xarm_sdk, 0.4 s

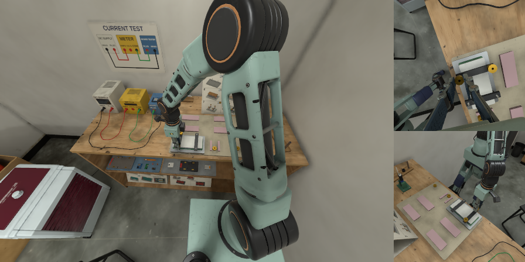R 386 261 89, 1 0 -100, 100 -6 1, 24. Base. Camera -4 138 689, 63 3 -78, 4 -100 0
arm.set_servo_cartesian([386.4, 261.3, 88.6, 179.7, 0.0, 86.4])
arm.set_gripper_position(148)
base.move(0.0, 0.0, 0.0)

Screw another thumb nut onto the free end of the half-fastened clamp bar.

arm.set_servo_cartesian([387.2, 261.2, 79.2, 179.7, 0.0, 86.4])
arm.set_gripper_position(92)
